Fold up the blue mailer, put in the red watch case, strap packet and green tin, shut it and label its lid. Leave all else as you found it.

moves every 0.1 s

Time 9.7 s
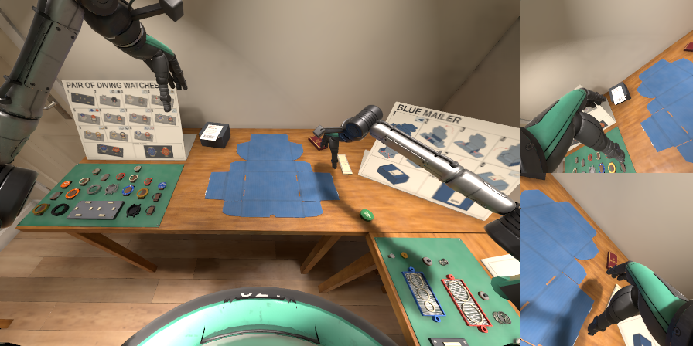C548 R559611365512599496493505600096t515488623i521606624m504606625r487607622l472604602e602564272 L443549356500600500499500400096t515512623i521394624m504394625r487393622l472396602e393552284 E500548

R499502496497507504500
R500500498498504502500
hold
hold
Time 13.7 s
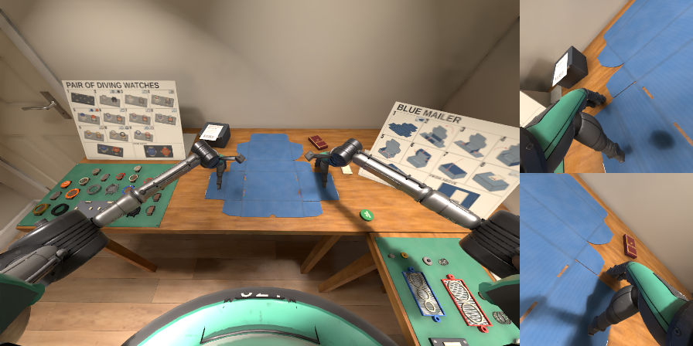C548 R558637363507599491501509600096t515488623i521606624m504606625r487607622l472604602e598572271 L456636365493599491500491400096t515512623i521394624m504394625r487393622l472396602e407581276 E500548

R500501500
R500502500 L500502500
R500502500
R500502500 L500502499
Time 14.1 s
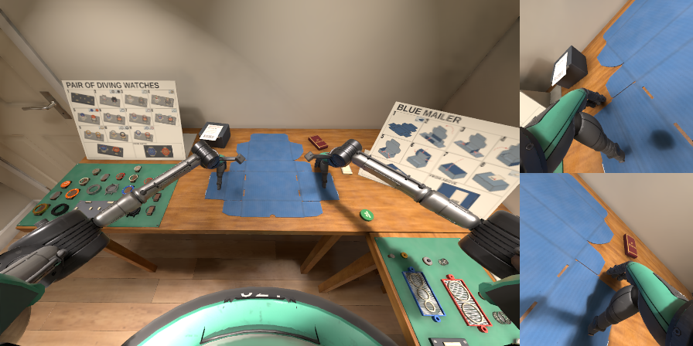C548 R558637364507599491501509600096t515488623i521606624m504606625r487607622l472604602e597572271 L456637365493599492500491400096t515512623i521394624m504394625r487393622l472396602e407581276 E500548

R500502500 L500502499
hold
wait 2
R500500500
R500501500
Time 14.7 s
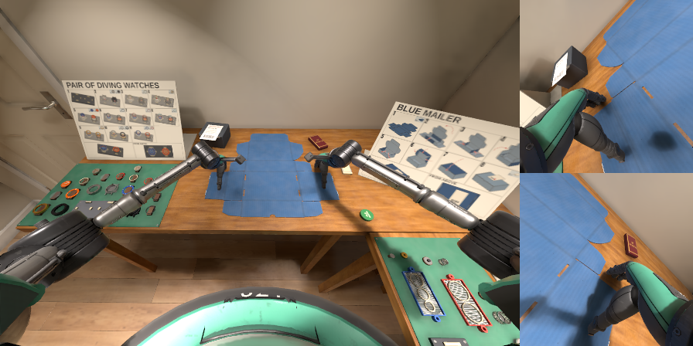C548 R558638364507599491501509600096t515488623i521606624m504606625r487607622l472604602e597573271 L456637365493599492500492400096t515512623i521394624m504394625r487393622l472396602e407581276 E500548

hold
R500502500 L500502500
hold
hold
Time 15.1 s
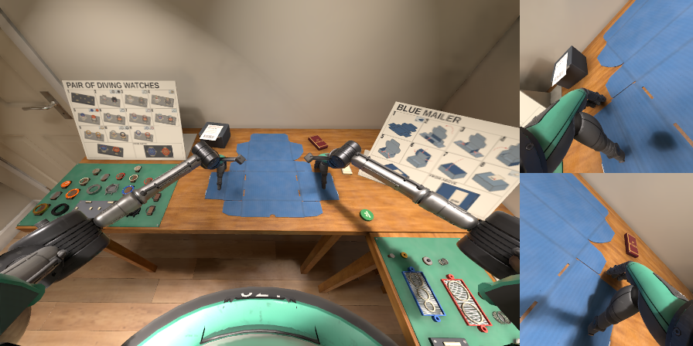C548 R558639364507599491501509600096t515488623i521606624m504606625r487607622l472604602e597573271 L456637365493599492500492400096t515512623i521394624m504394625r487393622l472396602e407581276 E500548

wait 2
R500501500
R500502500 Lm501499501
hold
R500502501
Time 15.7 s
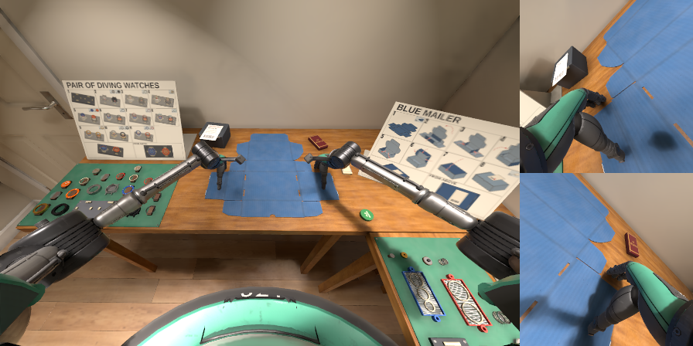C548 R558639364507599491501509600096t515488623i521606624m504606625r487607622l472604602e597573271 L456637365493599492500492400096t515512623i521394624m504394626r487393622l472396602e407581276 E500548

L500503499
Lm501499500
hold
R500500500
hold
Lm501499500
R500501500
R500502500 L500502499m501498499
hold
R500503500
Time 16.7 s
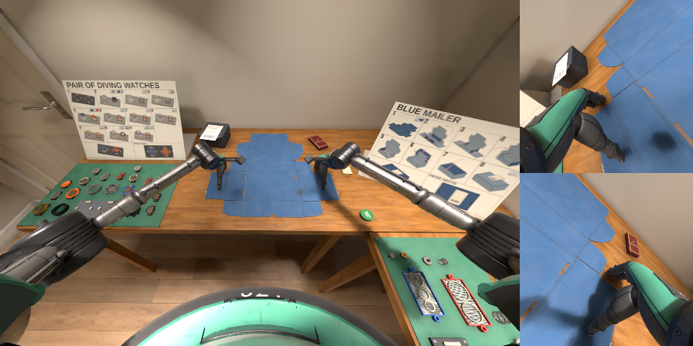C548 R559640364507599492501508600096t515488623i521606624m504606625r487607622l472604602e597573271 L456637365493599492500492400096t515512623i521394624m504393625r487393622l472396602e407581276 E500548

hold
Lm500500501
R500502500
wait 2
R498502498 L501502498
R497502495 L503502495
R496502494 L504502493m501501500
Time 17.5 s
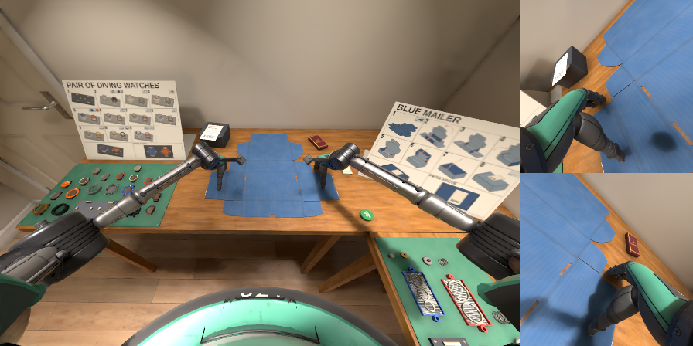C548 R558640363507599492501508600096t515488623i521606624m503608625r487607622l472604602e597574270 L456637364493599492500492400096t515512623i521394624m504391625r487393622l472396602e407581276 E500548

R496502491m501499501 L504502491498500500500
R495502481498500500500 L503502481m501503501
R495502470m501497501 L502502469m501504501
R496502462m501495501 L500502461m500505501
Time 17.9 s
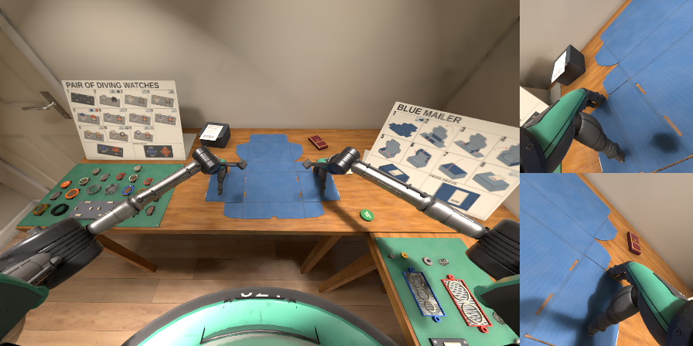C549 R556640358507599492502508600096t515488623i521606624m504610625r487607622l472604602e600574266 L457637359493599492500492400096t515512623i521394624m504390625r487393622l472396602e404582272 E500548

R496502459m501494501 L498502459m500506501
R497502458 L497501458
R497503459m500496501 L497502459m500504501
R497503459m500496501 L498502459
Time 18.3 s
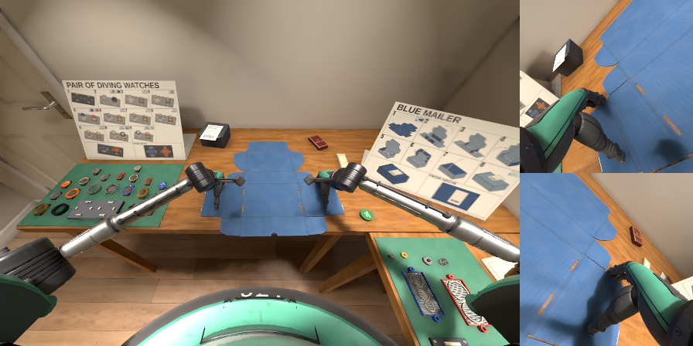C548 R555640341507599492502508600096t515488623i521606624m505607625r487607622l472604602e607572257 L457637341493599492500492400096t515512623i521394624m504394625r488393622l472396602e396583263 E500548

R497503460 L498502460
R498503463498499500500 L498502463
R498503468i500499501 L497502468
R498503474 L498502474
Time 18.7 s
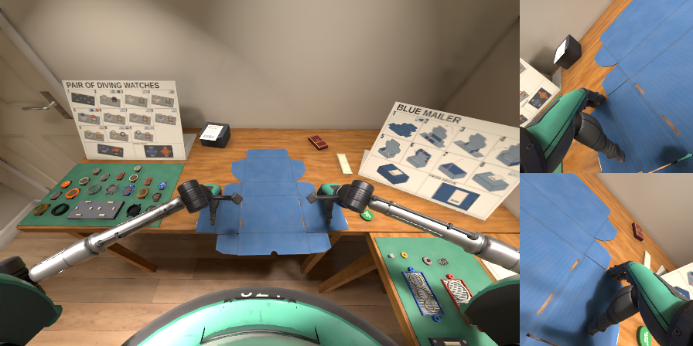C548 R554640327507599493501507600096t515488623i521606624m504607625r487607622l472604602e612568250 L456637327493599492500492400096t515512623i521394624m504394625r487393622l472396602e390582255 E500548

R498502480m500496501 L499502480
R499502488 L500502488
hold
Lm500502501
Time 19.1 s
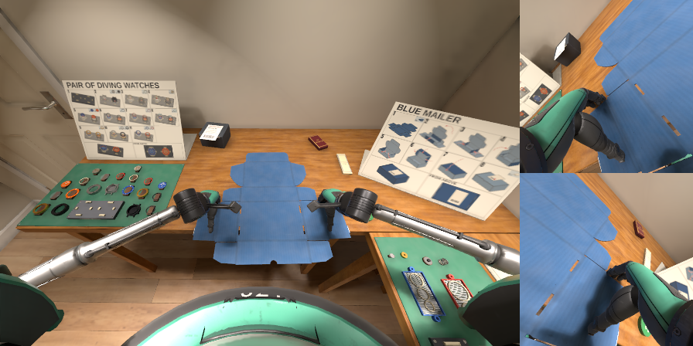C548 R553639322507599492501508600096t515488623i521605625m504606626r487607622l472604602e613567248 L455637322493599492500492400096t515512623i521394624m504394625r487393622l472396602e388581252 E500548

Ri501501500
Rm499497500 Li500501501
R500503497
R500503495498501500500
R501502494 L500502498499501500500
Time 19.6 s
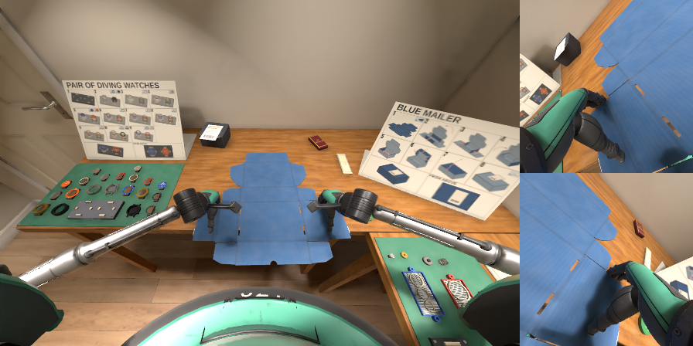C548 R553639321507599492501508600096t515488623i521606624m504606625r487607622l472604602e613567247 L455637322493599492500492400096t515512623i521395625m504394626r487393622l472396602e388581252 E500548

R501502493499502500500 Lm500502500
R501502494m500497501 L500501498498502500500
L500501499498501500500
hold
R500502499 Li501499499
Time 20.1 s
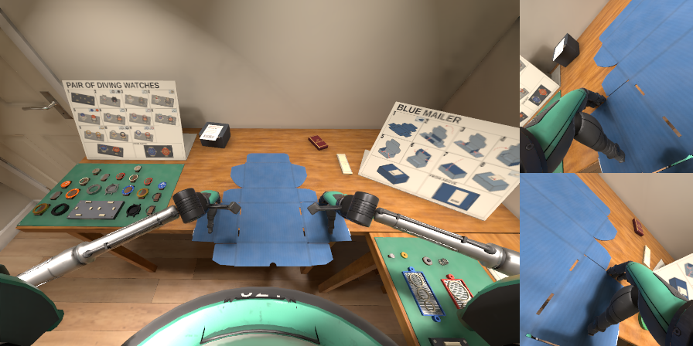C548 R554639319507599492503508600096t515488623i522606624m504606625r487607622l472604602e614566247 L455637321493599491498491400096t515512623i521396625m504395625r487393622l472396602e388581252 E500548

hold
R500498500m501497501 L500498499i501498499
R498477503 L501477498499503500500i501497499
R495456511 L503457495500507500500m500499500
R489456528502499501500m500502500 L507461489500518499500i500497499
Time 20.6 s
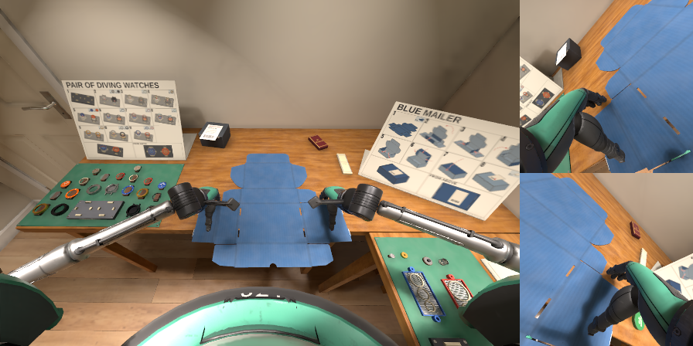C548 R553631321507599491503509600096t515488623i522606624m504603626r487607622l472604602e614564248 L456629320492599492494491401096t515512623i522396625m504395626r488393622l472396602e386578253 E500548

R482474543503499502500 L511482482499527498500m500498500
R478489553504499502500m500503499 L513499479499533497500
R477495556504500501500 L514505478499534497500
R478497556505500501500e468517536 L514507478500535497500
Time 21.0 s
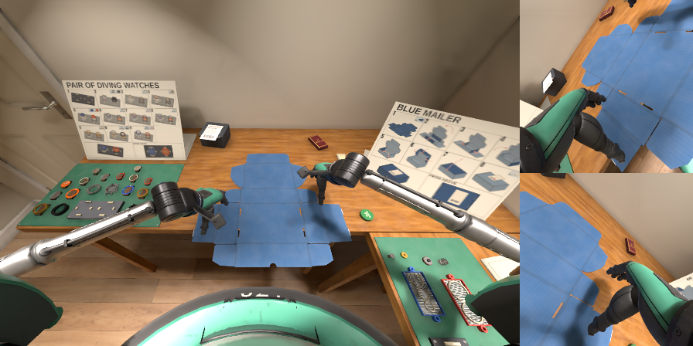C548 R545624340505600495502504600096t515488623i522606624m504606625r487607622l472604602e605572260 L461625313492599494454491411096t515512623i521395625m504394626r487393622l472396602e380571250 E500548

R478497555505500501500e468512535 L515508477500535496500
R478497555506499501500e467508533 L514508477500534496500
R478498555506499502500 L514507477499534497500
R478498555506499502500 L514507478500534497500
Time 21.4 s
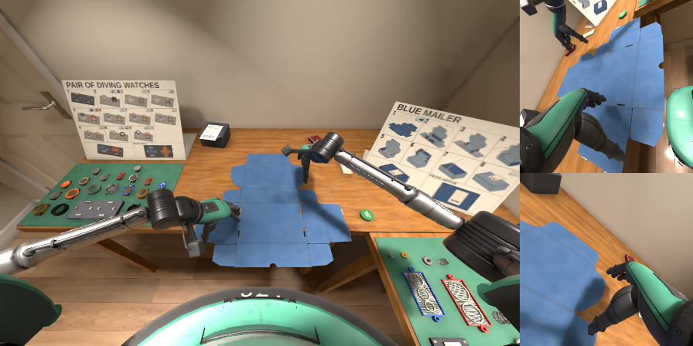C548 R536623363503600502501498600096t515488623i522606624m504607625r487607622l472604602e592576274 L467628303493600498419493442096t515512623i521395624m504394626r487393622l472396602e377567249 E500548

R478499555505500501500 L514508478500534497500
R477498555505500501500 L514508478499534496500
R477498555506500501500 L514507478499535496500
R477498555506499502500 L514507478500535497500
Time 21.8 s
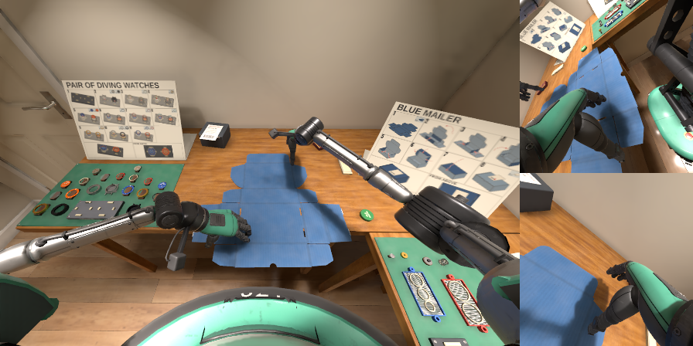C548 R527622385501600507500493600096t515488623i522606624m504607625r487607622l472604602e574574286 L472631295497600500401497486096t515512623i521395624m504394626r487393622l472396602e378567252 E500548

R479499551505499501500 L513507479500532497500
R487499533504500501500 L509504486499521498500
R495499514 L504501494
hold
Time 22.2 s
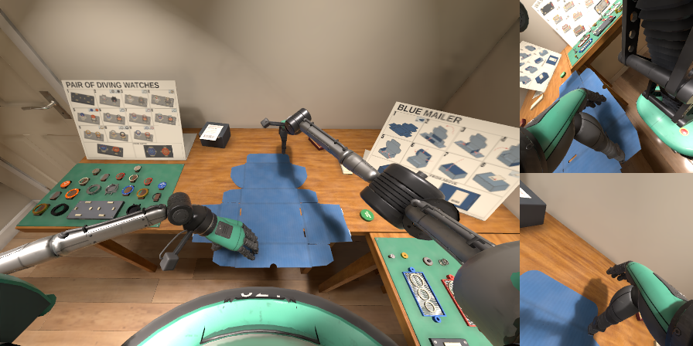C549 R521622399500599511500489599096t515488623i522606624m504607625r487607622l472604602e560569294 L476633289499600500402499517096t515512623i521395624m504394626r488393622l472396602e382570255 E500548

hold
hold
hold
hold
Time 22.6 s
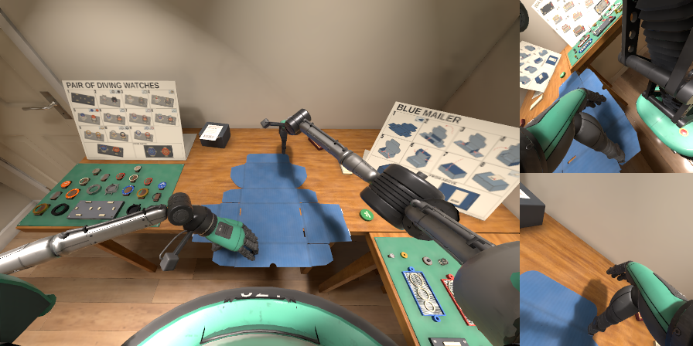C548 R521622400500599512500488599096t515488623i522606624m504607625r487607622l472604602e560569294 L476633289499600500401499517096t515512623i521395624m504394626r488393622l472396602e381570256 E500548

L499501500
hold
R500500499
hold
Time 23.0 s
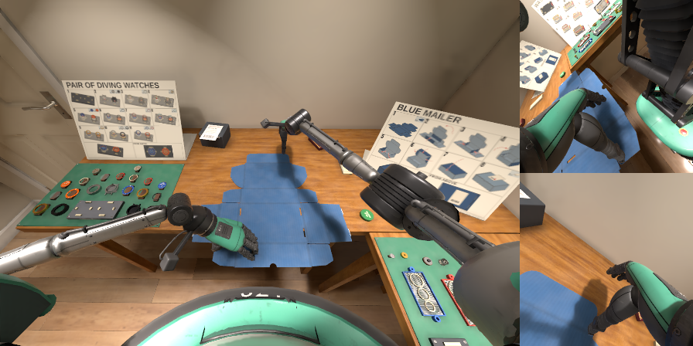C548 R521622400500599512500488599096t515488623i522606624m504607625r487607622l472604602e560569294 L476633289499600500401499517096t515512623i521395624m504394626r488393622l472396602e381570255 E500548

hold
hold
Lt505497501i500497499
Lt533476502i501488495m500492499r500497499
Lt556446489i503472484m500481495r499488496l498496497
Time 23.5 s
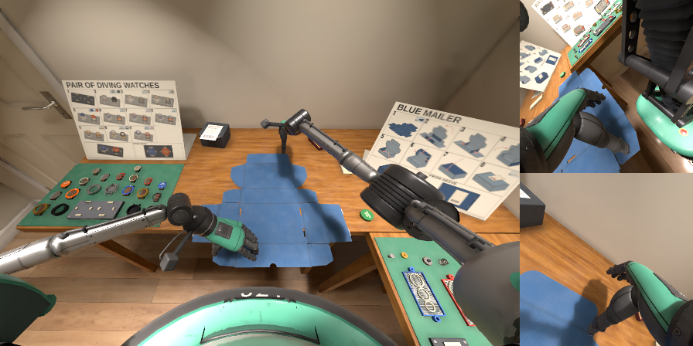C548 R521622400500599512500488599096t515488623i522606624m504607625r487607622l472604602e560569294 L476633289499600500401499517096t538499625i522387621m504388625r487391621l472395602e381570255 E500548

Lt551421469i505468477m500468487r497476488l494493495
Lt514414454m501465480r496473484l491487489
Lt485437463i502491491m501480488r497482487l491485486
Li500497496m500490492r498490492l494489490
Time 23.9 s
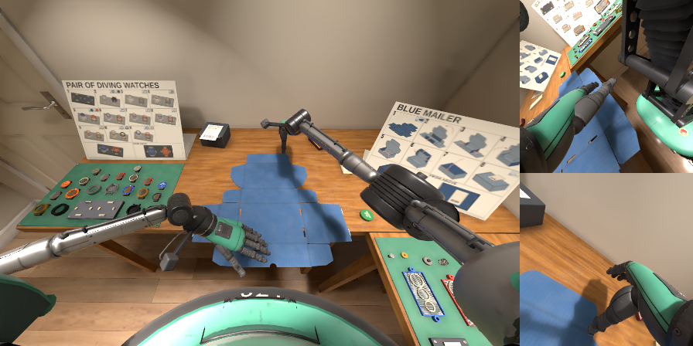C548 R521622400500599512500488599096t515488623i522606624m504607625r487607622l472604602e560569294 L476633289499600500401499517033t566403578i526359601m505352607r483362605l463383593e381570255 E500548

Lt486489495i500497496m500494495r499492492l497494493
Lt493496498l498497496
Rt505503501i500502499 Lt496498499l499498497
Rt533524502i501511495m500508499r500503499 Lm500499498l499498497
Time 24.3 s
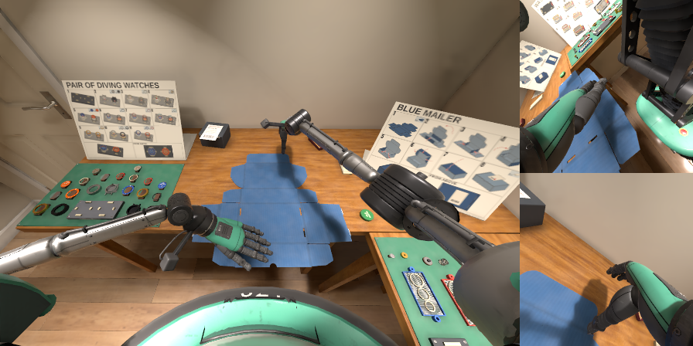C548 R521622400500599512500488599096t519490624i522607624m504607625r487607622l472604602e560569294 L476633289499600500401499517030t556396575i526357597m504346602r483355598l460379587e381570255 E500548

Rt556554489i503525486m500521495r499512496l498504497 Lm500498498
Rt551579469i504530479m500535486r497524488l494507495
Rt514586454i504525479m500534481r496527484l491513489
Rt485562463m500518488l491515486
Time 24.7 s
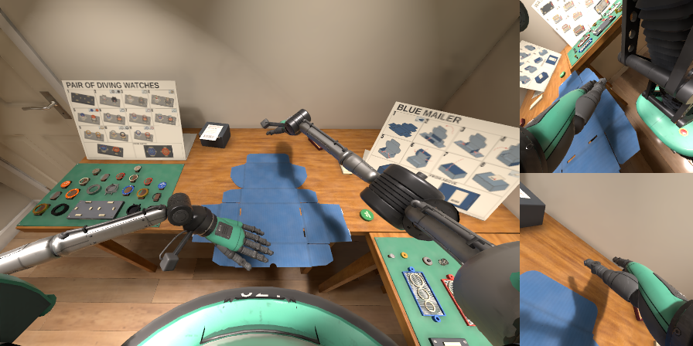C548 R521622400500599512500488599055t580570594i525637605m504643612r485631610l467610599e560569294 L476633289499600500401499517031t555396575i526357597m504345600r483355598l460378585e381570255 E500548

Rm500510491r498510492l494511490 Lm500501501
Rt490509495i500500499m500504496r499504496
Rt497501501i499482512m500493505r500498501l499501498 Lm500501501
Rt502498502i497458515m500467516r501480511l501491506 Lm500501501
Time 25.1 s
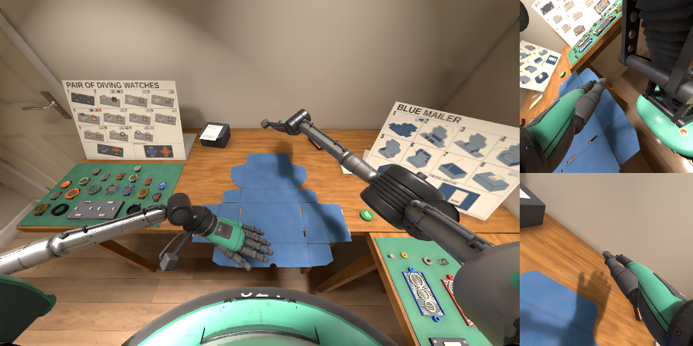C548 R521622400500599512500488599023t560600577i526630607m504645609r483637605l461619590e560569294 L476633289499600500401499517030t555396575i526357597m504346602r483355598l460378585e381570255 E500548

Rt503496503i497450506m500446510r503457511l504473511
Rt504496502i498462495m500452499r503450500l506459504
Rt503497501i499481494m501471494r502462491l505463495
Ri500493497l503479492
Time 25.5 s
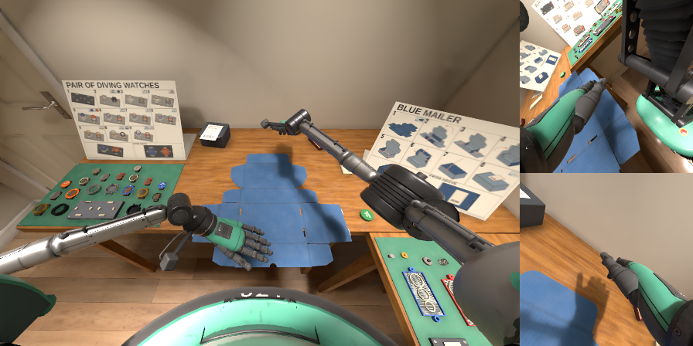C548 R521622400500599512500488599000t564596580i523583607m505589614r486581607l468573594e560569294 L476633289499600500401499517030t555396575i526357597m504347602r483355598l460378585e381570255 E500548

Ri500497498m500494497
Ri500498498l501497498
R500510500m500498498 L500507500
R500527499 L500520499
